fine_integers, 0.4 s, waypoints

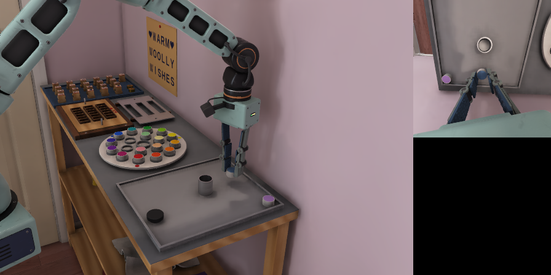R 569 -157 64, 0 0 -100, -6 100 0, 26. Camera -102 -724 568, 64 63 -44, 71 -70 3
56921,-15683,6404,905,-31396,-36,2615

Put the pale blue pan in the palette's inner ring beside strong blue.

54434,74,7499,-3057,-31181,-13,1636
